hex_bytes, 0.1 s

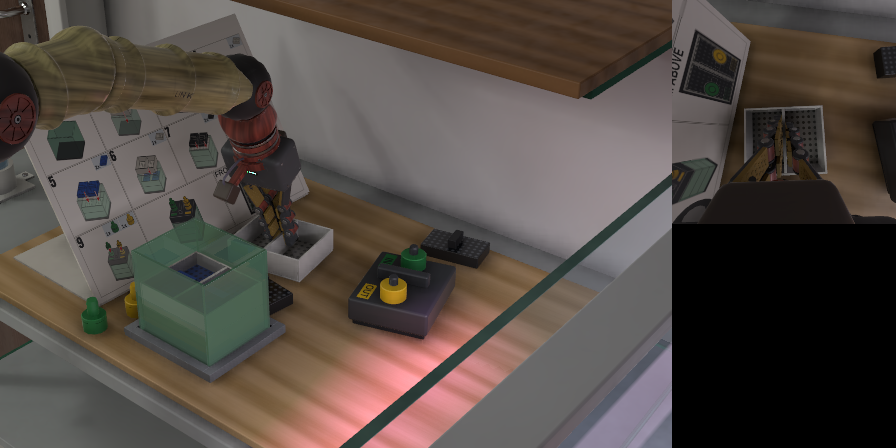R -75 785 1334, 17 94 31, 88 0 -48, 3. Base. Camera 1681, 0 50 87, 100 0 0

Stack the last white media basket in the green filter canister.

812807765800800800FFB800800800
